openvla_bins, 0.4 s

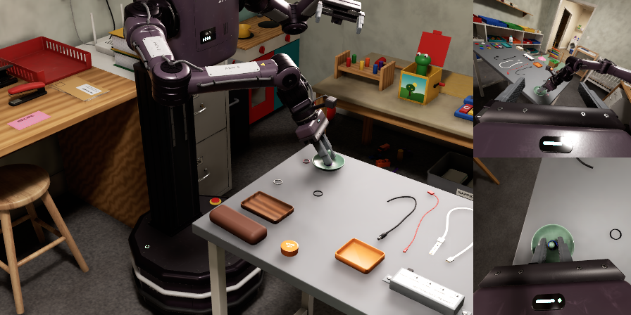R 249 -1 1640, 50 83 26, -39 48 -79, 22. L 293 -385 1742, -19 64 -74, -96 -27 1, 110. Camera 1666, -3 -86 -51

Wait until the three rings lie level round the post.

128 124 126 128 128 128 80 128 128 128 128 128 128 255
